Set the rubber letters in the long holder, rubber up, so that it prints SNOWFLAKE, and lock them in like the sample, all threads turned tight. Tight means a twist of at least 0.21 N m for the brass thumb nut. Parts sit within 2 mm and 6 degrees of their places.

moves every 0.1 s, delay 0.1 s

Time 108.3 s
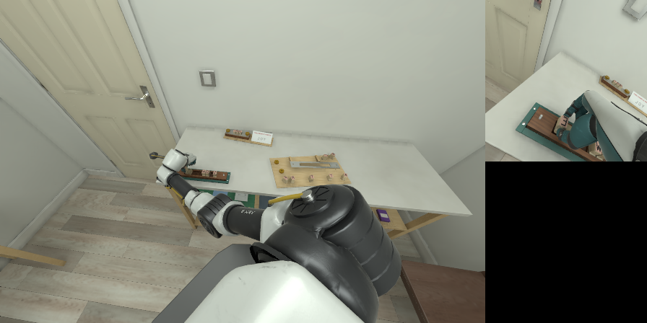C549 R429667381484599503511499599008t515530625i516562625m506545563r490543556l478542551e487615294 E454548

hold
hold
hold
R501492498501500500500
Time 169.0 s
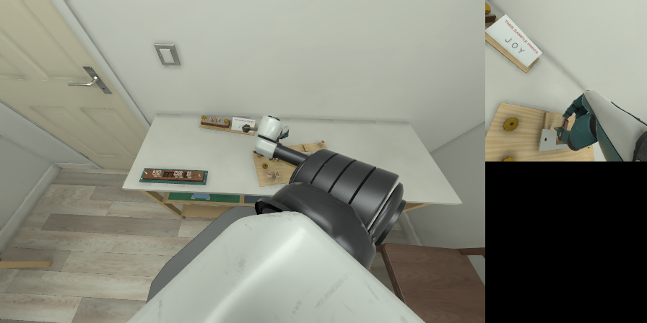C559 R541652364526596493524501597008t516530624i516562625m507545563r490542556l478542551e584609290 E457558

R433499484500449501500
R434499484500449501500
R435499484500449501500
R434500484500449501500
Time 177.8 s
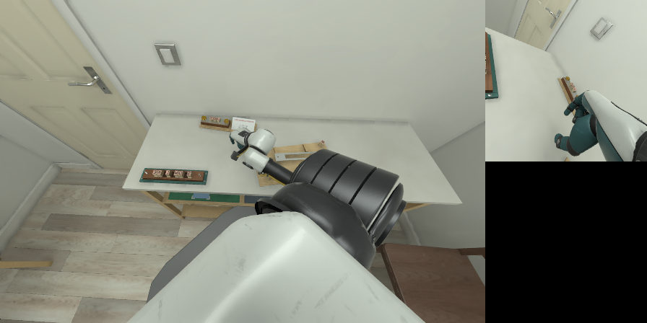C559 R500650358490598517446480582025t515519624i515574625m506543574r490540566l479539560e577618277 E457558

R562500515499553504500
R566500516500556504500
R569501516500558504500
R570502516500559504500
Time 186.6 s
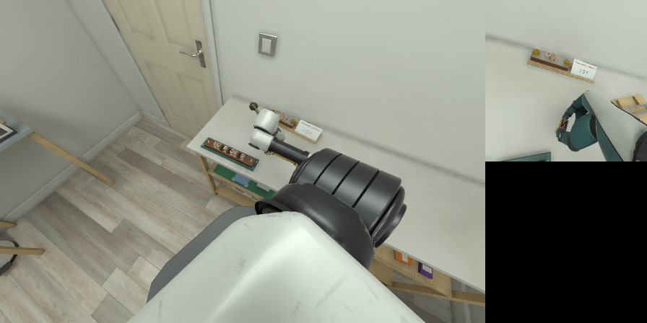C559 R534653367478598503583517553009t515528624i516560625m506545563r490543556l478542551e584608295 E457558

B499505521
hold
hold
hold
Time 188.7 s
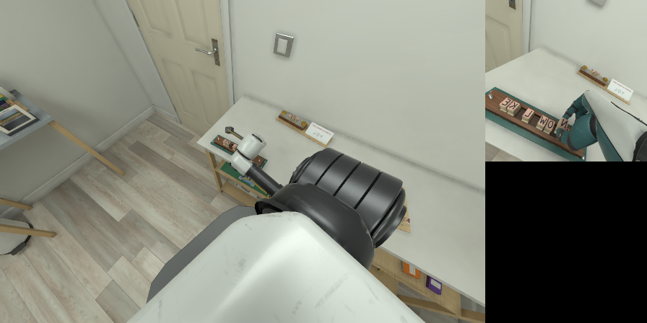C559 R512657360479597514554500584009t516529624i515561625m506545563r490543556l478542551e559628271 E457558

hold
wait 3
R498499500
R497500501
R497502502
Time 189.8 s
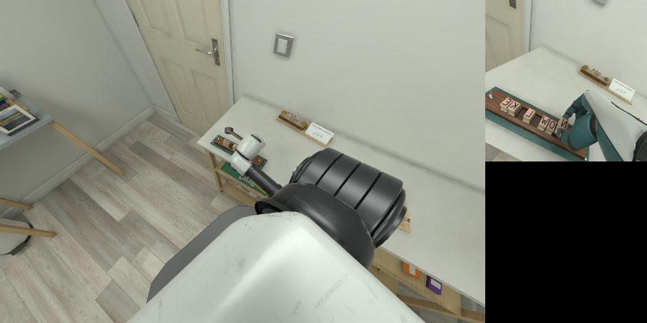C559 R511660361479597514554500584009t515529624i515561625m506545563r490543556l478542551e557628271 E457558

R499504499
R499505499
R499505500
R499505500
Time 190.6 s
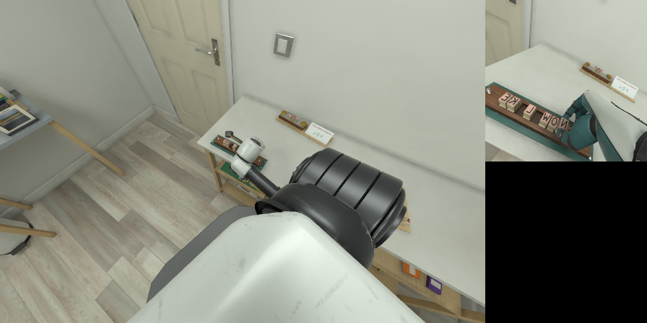C559 R511664361479597514554500584009t515529624i515561625m506545563r490543556l478542551e557629269 E457558

R499505500
R499505499
R499504499
R499504499
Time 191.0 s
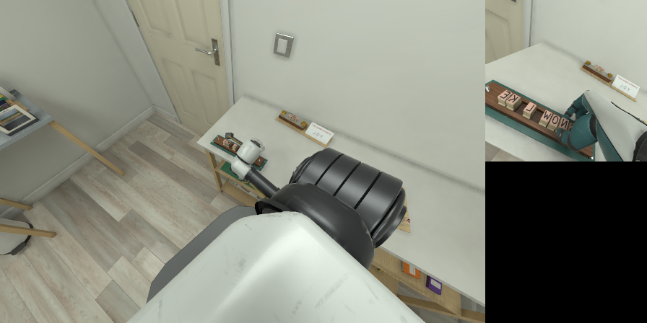C559 R511666361479597514554500584009t515529624i515561625m506545563r490543556l478542551e557629269 E457558

R499502500
hold
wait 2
Rt500506498i501494498
R499498500t500501500i500499500
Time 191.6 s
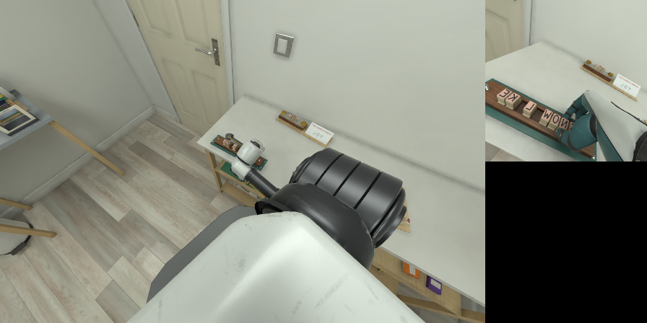C559 R511667361479597514554500584009t515529624i515561625m506545563r490543556l478542551e556629268 E457558

R499497500t500498500i500502500
R499495499t500496500i500504500
R499487499t500493500i500509500m500500502r500499502l500499501
R499478499m500498504r500498504l500499503
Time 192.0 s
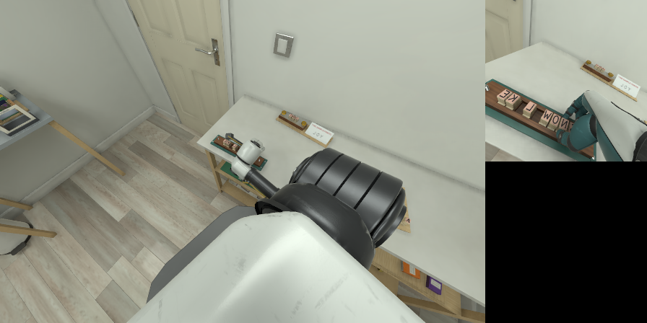C559 R511667361478597514554500584012t515527624i515564625m506545563r490543556l478542551e556629269 E457558

R499470500t500498500m500497505r500497505l501498506
R499469500500499500500m500499507r500499506
R499474500m500500506
R499482499m500501505r500501503l500500502
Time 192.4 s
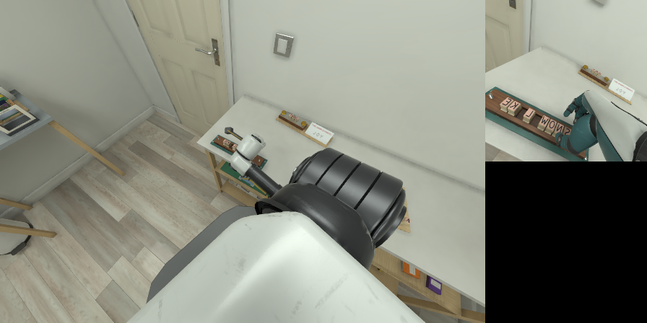C559 R511657361478597514553500585020t515522624i515571626m506542569r490540561l479539556e558628271 E457558

R499490499r500500502l500500502
Rr500500502
Rl500500502
R499499500r500499501
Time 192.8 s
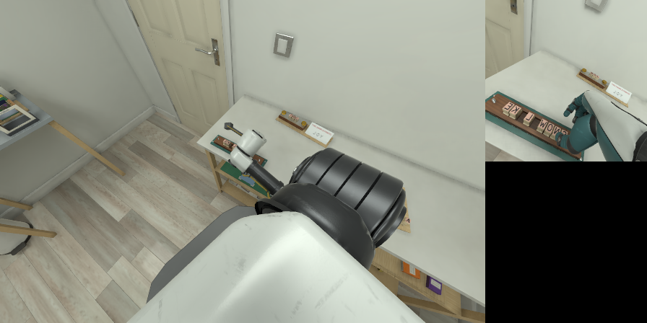C559 R511653361478597514553500585020t515522624i515572626m507543574r490541565l478539558e559628273 E457558

hold
Rl501500500 B499500497
Rm500500501 B494499487
B488499472
B481498457
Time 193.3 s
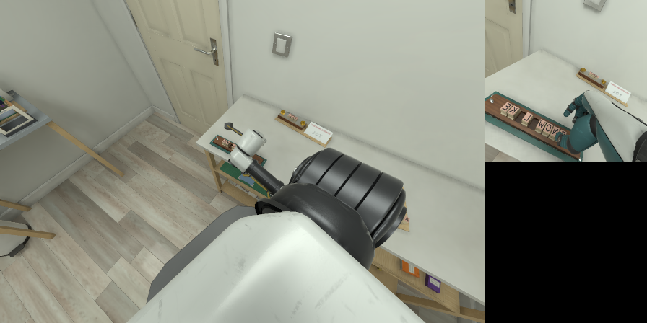C559 R512653361478597514553500585020t515522624i515572626m507543574r490540566l479539560e559628272 E457558

B476498444
B471498434
B468498428
B466498424
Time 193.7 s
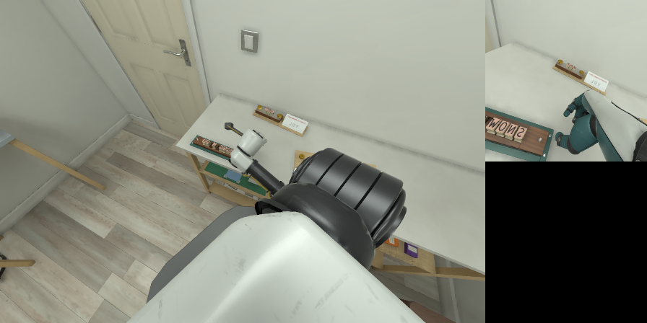C559 R512653360478597514553500585020t515522624i515572626m507543574r490540566l479539560e559628272 E457558

B467498424
B469498426
B472498435
B476498444
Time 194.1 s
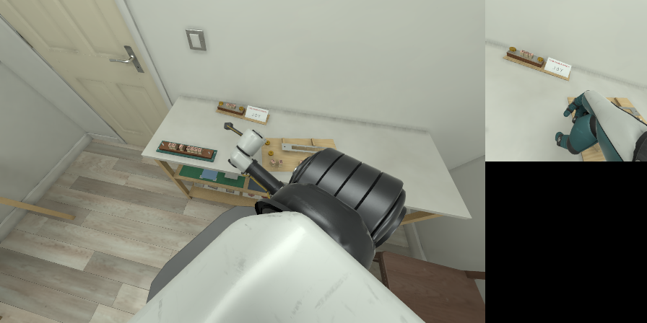C559 R511652361478597514553500585020t515522624i515572626m507543574r490540566l479539560e558628273 E457558

B481498456
B487499470
B494499486
hold
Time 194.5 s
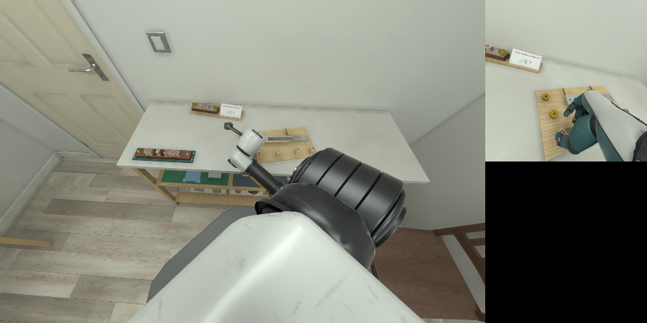C559 R511652361478597514553500585020t515522624i515572626m507543574r490540566l479539560e557628274 E457558

hold
hold
hold
hold
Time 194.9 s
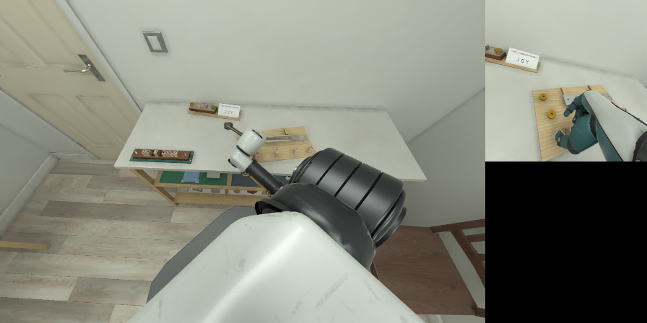C559 R511653361478597514553500585020t515522624i515572626m507543574r490540566l479539560e559628273 E457558

R501500498499491498500t500497500i500503499
R501501499498480496500
R501500500498467494500i500502500
R501498500498457492500
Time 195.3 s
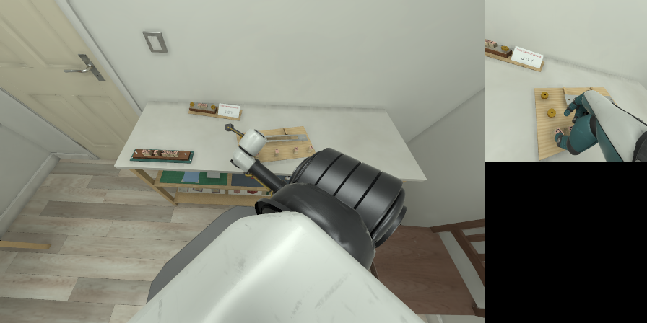C559 R512653361480598509538500592023t515520624i515574625m507543574r490540566l479539560e568624276 E457558

R501498499499450490500
R500499498500449490500
R499502498502452491500
R498506498503456492500
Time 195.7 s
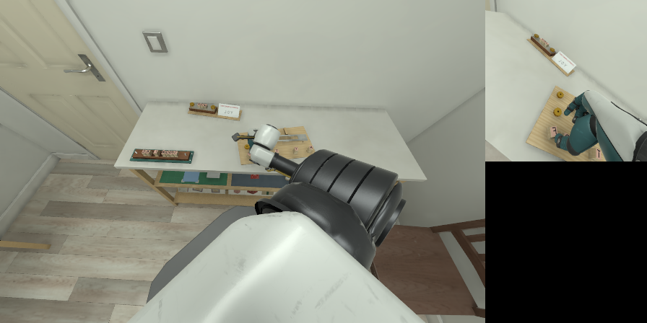C559 R513653360489599499483500598024t515519624i515574625m507543574r490540566l479539560e585610286 E457558

R498511498503464494500
R498514499503475496500
R499514499502486498500
R499511499501493499500
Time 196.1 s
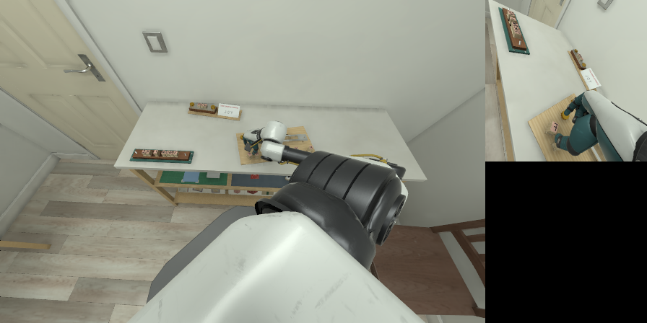C559 R513657359499600499438500579024t515519624i515574625m507543574r490540566l479539560e593598293 E457558

R499506500
hold
R498500500
hold
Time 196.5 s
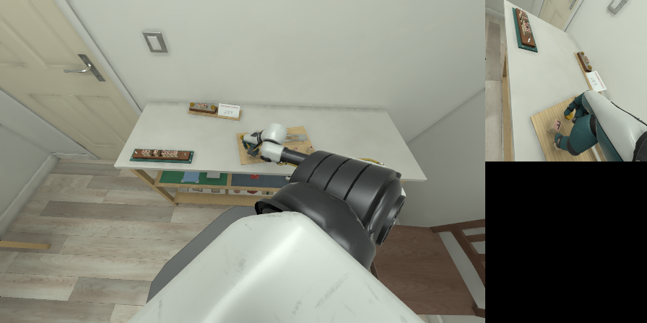C559 R513661359500600500433500575024t515519624i515574625m507543574r490540566l479539560e592601292 E457558

hold
hold
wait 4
R499504500t500505500i500495500
R498509500500499500500
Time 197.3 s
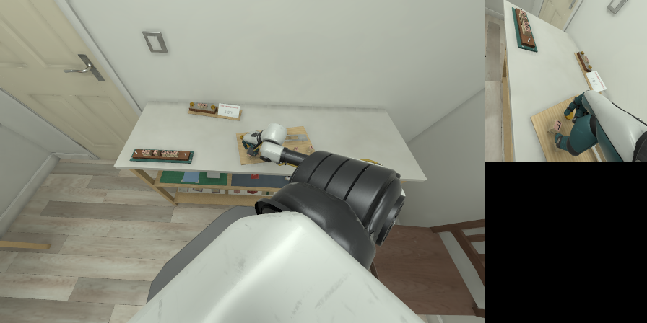C559 R513661359500600500434500575024t515520624i515574625m507543574r490540566l479539560e591602291 E457558

R498513500i500495500
R498513499t500504500i500495500
R499511500i500495500
R499507500t500503500i500495500
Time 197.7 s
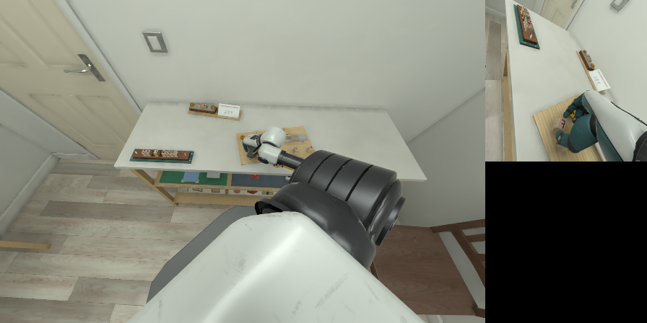C559 R513667359500600500433500574014t515526624i516566626m507543574r490540566l479539560e588607287 E457558

R499503500t500503500i500495500
Rt500504500i500495500
Rt500504500i500494500
Rt500501500i500497499
Rt500506498i501493497m500500498r500501499l500500499
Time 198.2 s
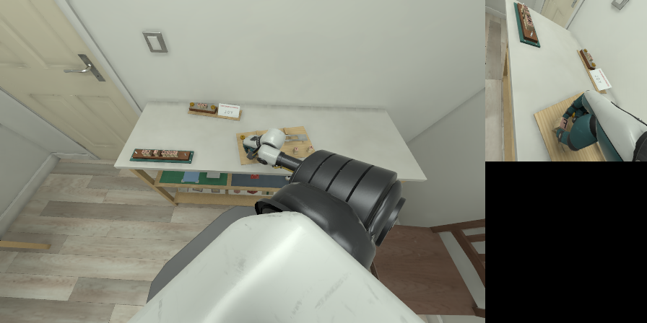C559 R513668360500600500433500574009t515528624i515562626m507543574r490540566l479539560e587608287 E457558

R499497499t501510497i502489496m500500497r500500497l500500497
R499485500t501512497m500500497
R500470503500501500500m500500497r500500497l501500497
R502462516501505500500m500500497r500500497
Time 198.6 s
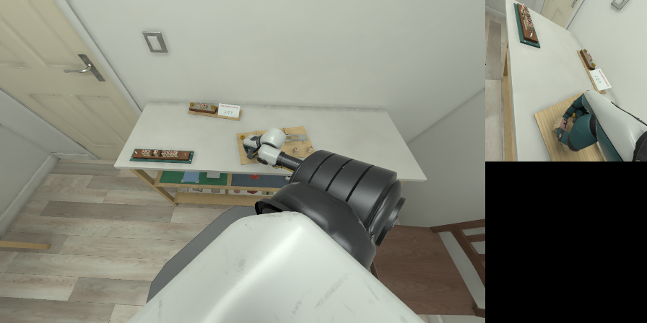C559 R513666359500600500433500574008t515529624i516561625m507544572r490540563l479539557e588607288 E457558

R504463532502510501500i501489497m500500497r500500497l501501498
R507473547503516502500m500500497r500500497l500500498
R510483555505521502500
R512491553507526502500m500500497r500501497l500500498
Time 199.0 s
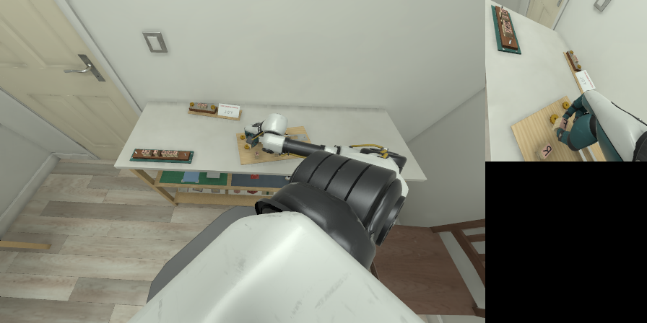C559 R514653370499600503442497582008t515529624i515561625m507544568r490540560l479540554e593594300 E457558

R512497542507527501500
R509501526506523500500m500500497l500501498
R505505512505516499500
R502504503503509499500m500501498r499501499l500501499
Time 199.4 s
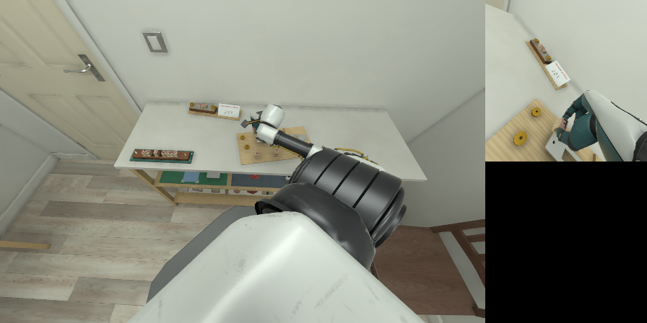C559 R519651388499599512474489596008t515529624i515561625m507544565r491541557l479540552e581607299 E457558

hold
hold
Rr500502499l500501499
hold
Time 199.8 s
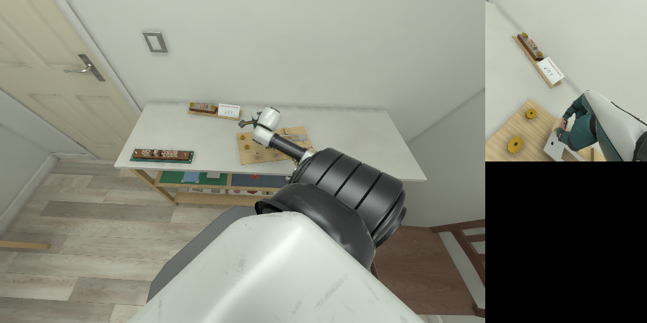C559 R520652389500599513479487597009t515529624i515561625m507545563r490542556l478541551e579609298 E457558

B500500504
B500500515
B500500532
R499499500 B500501549
B501501562
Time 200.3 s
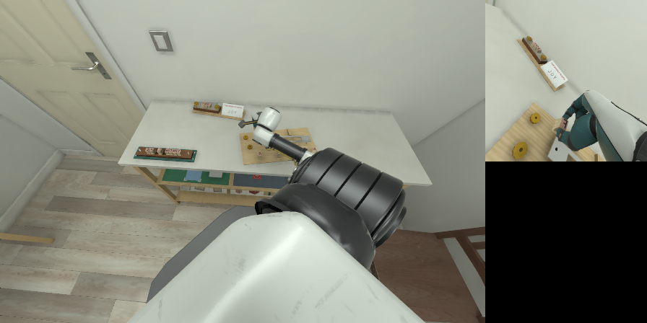C559 R520652389500599513479487597009t515529624i515561625m507545563r490543556l478542550e579609298 E457558

B501501569
B500501570
B500501569
B500501562
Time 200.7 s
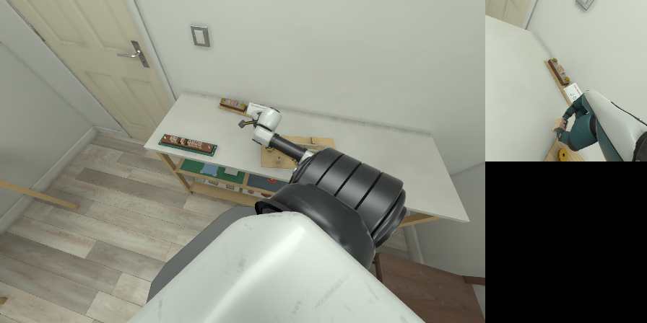C559 R520653388500599513479487597009t515529624i515561625m507545563r490543556l478542550e579609298 E457558

B500501550
B500501535
B501500517
hold
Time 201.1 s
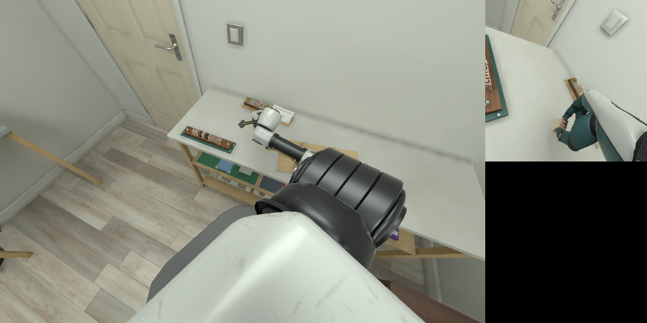C559 R520653389500599513479487597009t515529624i515561625m507545563r490543556l478542550e579609298 E457558

hold
hold
hold
hold
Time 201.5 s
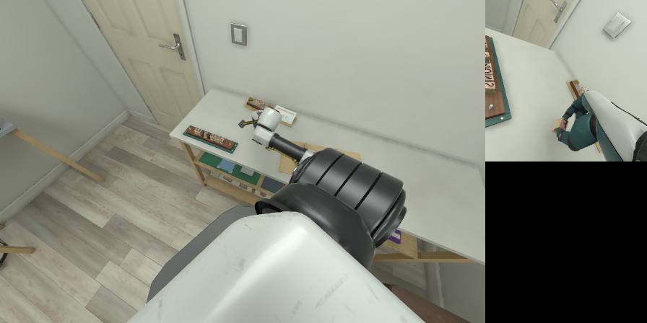C559 R520653389500599513479487597009t515529624i515561625m507545563r490543556l478542550e579609298 E457558

hold
R490493510499504500500
R480489520498509500500
R464488529498514500500
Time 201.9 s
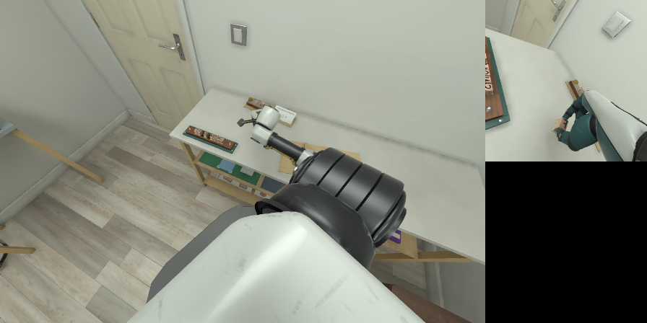C559 R518651391500599513483488598009t515529624i515561625m507545563r490543556l478542550e577610299 E457558

R454493529497517500500
R442496523496519501500
R436498514496520501500
R433500502496519501500
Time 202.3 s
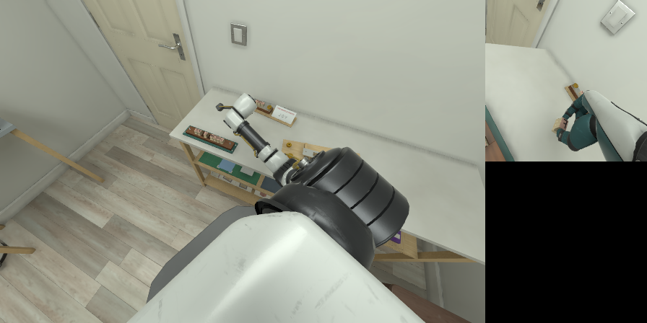C559 R501649400501600507505493600009t515529624i515561625m507545563r490543556l478542550e544620304 E457558

R434501493497518501500
R436504485497517501500
R439506480498515501500
R445509477498513501500
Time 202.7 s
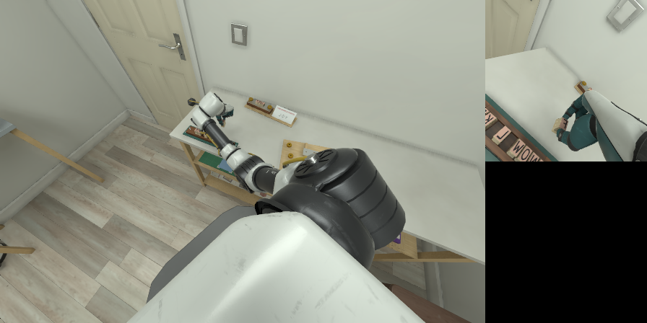C559 R476651398501600502529498596009t515529624i515561625m507545563r490543556l478542550e512617305 E457558

R455511478499510501500
R470512484499507501500
R484512490
R494507496
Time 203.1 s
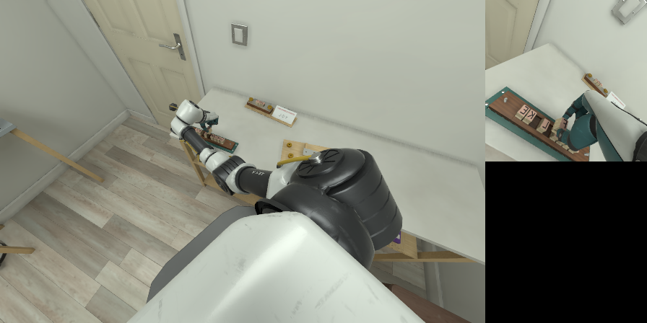C559 R460656391500600500541500591009t515529624i515561625m507545563r490543556l478542550e497612301 E457558

R499503497
hold
hold
hold
R500498499500501500500
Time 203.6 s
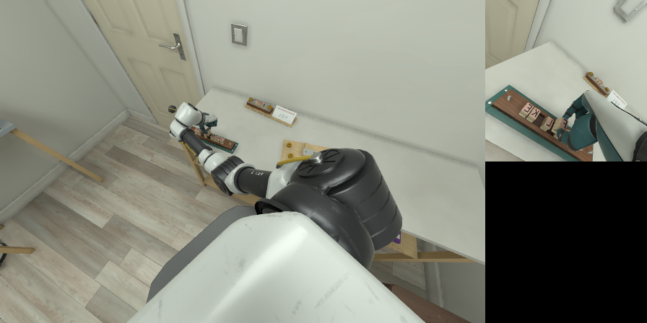C559 R459657390500600500541500591009t515529624i515561625m507545563r490543556l478542550e496612301 E457558

hold
R500498499
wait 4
R501499499
R501500500501500500500
R501502500
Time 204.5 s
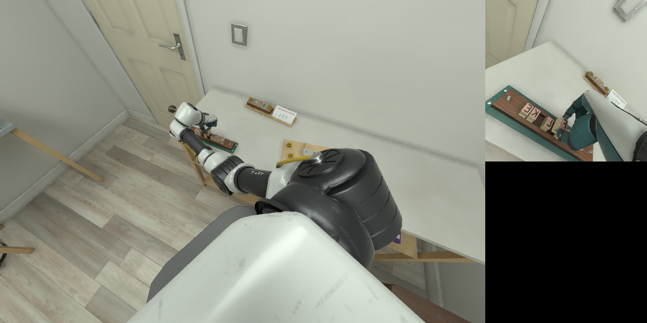C559 R459658390500600500542500591009t515529624i515561625m507545563r490543556l478542550e495612301 E457558

R501503499
R501504499
R500504499
R500504499
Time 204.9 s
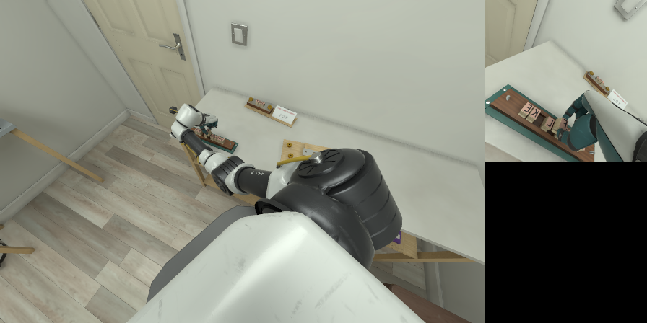C559 R460659390500600500542500591009t515529624i515561625m507545563r490543556l478542550e496612301 E457558

R500503498501500500500
R500504498
R500504498
R500504499
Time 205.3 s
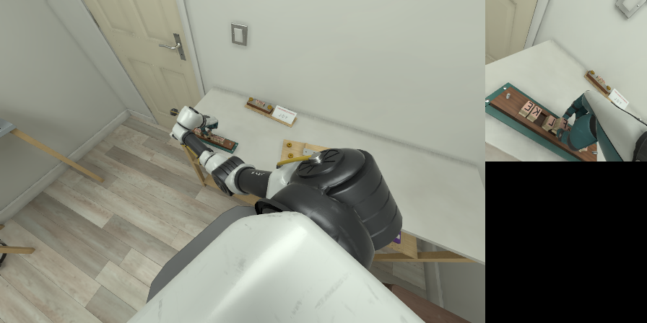C559 R460662390500600501542499591009t515529624i515561625m507545563r490543556l478542550e496612301 E457558

R500504499
R500504499
R500504499
R500504499
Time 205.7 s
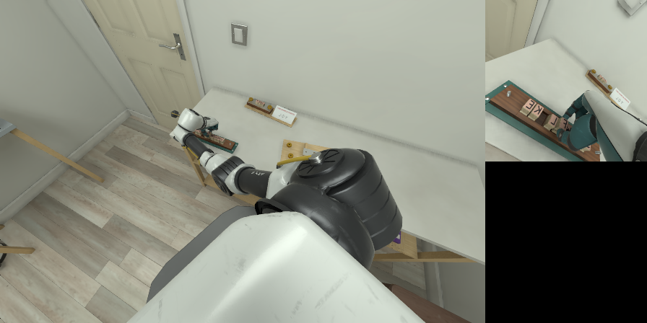C559 R460664390500600501542499591009t515529624i515561625m507545563r490543556l478542550e496612301 E457558

R500504499
R500504499
R500504499
hold
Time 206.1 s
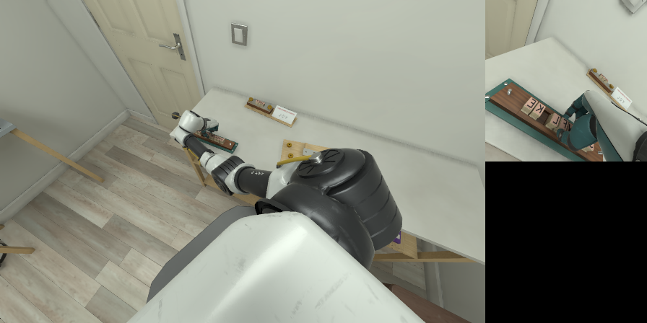C559 R460666390500600501542499591009t515529624i515561625m507545563r490543556l478542550e496612301 E457558

hold
R500498499
hold
hold
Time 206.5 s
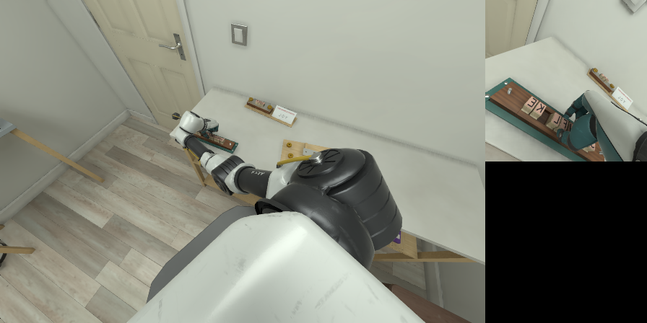C559 R460667391500600501542499591009t515529624i515561625m507545563r490543556l478542550e496612301 E457558

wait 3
R500498498t501507498i501494498
R500497498t500501500i500499500
Rt500498500i500502500
R500495499t500496500i500503500
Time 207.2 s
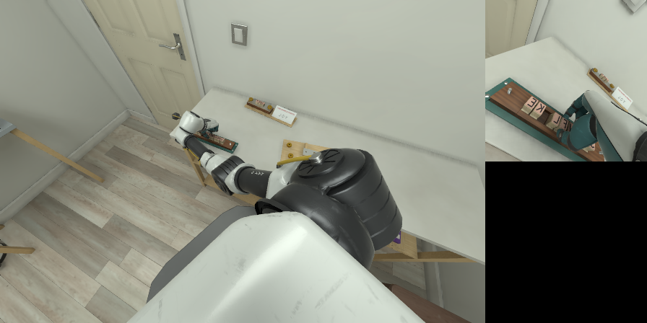C559 R460667390500600501542499591010t515528624i515562626m507545563r490543556l478542550e496612301 E457558

R500487499t500492500i500509500m500500502r500499501l500499501
R500477499m500499505r500499502l501497503
R500470499t500498500m500499503r500498506l500499504
R500468498m499500506r500499504l500499503
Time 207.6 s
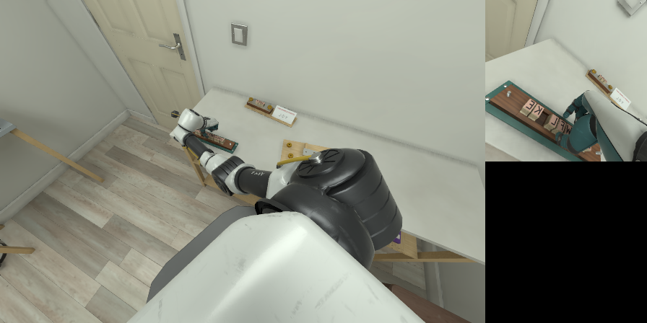C559 R460663390500600501542499591020t515521624i515570626m507544566r490542557l478540552e496612301 E457558

R499474499m499500506r500497504l501499505
R499482499m500500506r500499505l501499504
R499490499m500500502l501500504
Rm500500502r500501503l500500502
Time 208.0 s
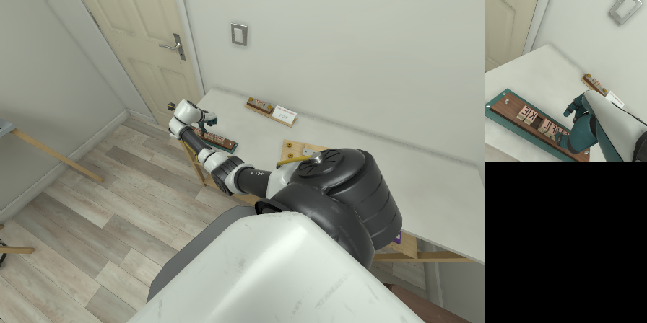C559 R460653390500600501542499591020t515522624i515572626m506544573r490540564l479539558e495612301 E457558

hold
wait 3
R501498497
hold
hold
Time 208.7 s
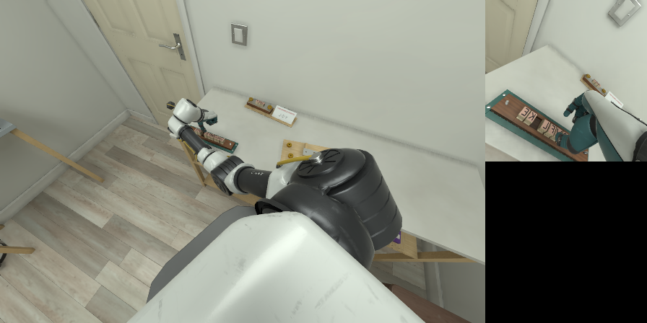C559 R460653390500600501542499591020t515522624i515572626m506544574r490540566l479539559e496612301 E457558

hold
R500498499
B499500493
B497501482
B494503468
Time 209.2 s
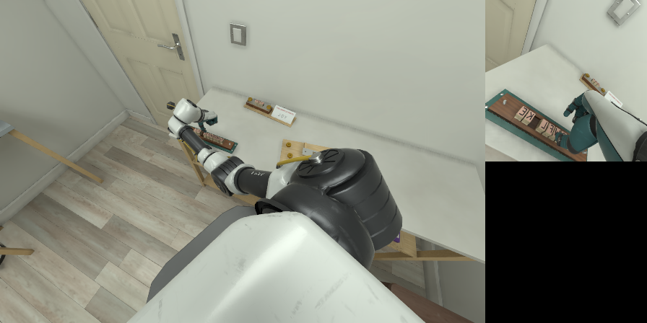C559 R460653390500600501542499591020t515522624i515572626m506544574r490540566l479539559e495612300 E457558

B492504456
B491504445
B489505435
B487505428
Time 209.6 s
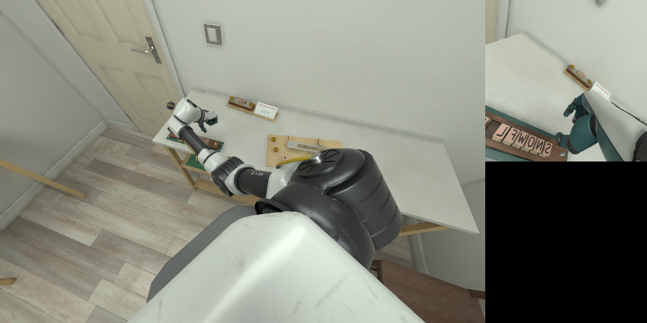C559 R460653390500600501542499591020t515522624i515572626m506544574r490540566l479539559e494612301 E457558

B487506424
B487506420
B486507419
B486506423
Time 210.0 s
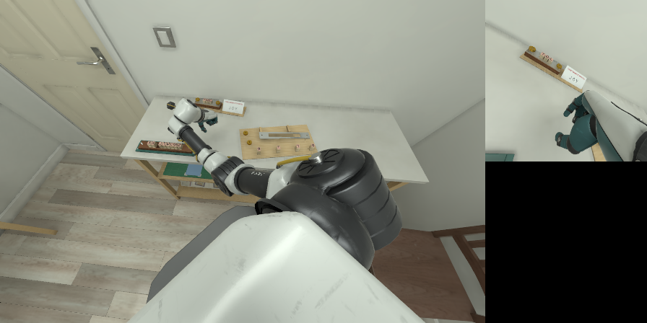C559 R460653390500600501542499591020t515522624i515572626m506544574r490540566l479539559e495612300 E457558

B487506427
B489505434
B491504444
B492503455
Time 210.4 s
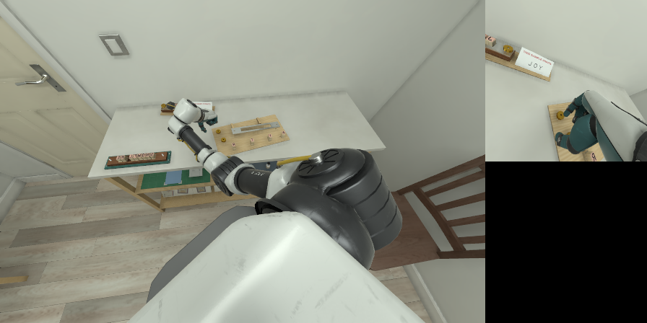C559 R460652390500600501542499591020t515522624i515572626m506544574r490540566l479539559e494612301 E457558

B494503466
B496502479
hold
hold
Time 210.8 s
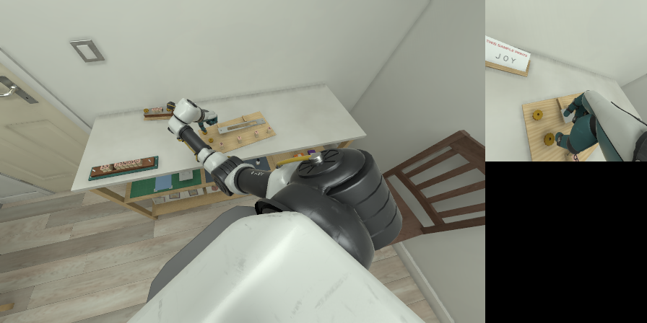C559 R460652390500600501542499591020t515522624i515572626m506544574r490540566l479539559e495612301 E457558

hold
hold
hold
hold
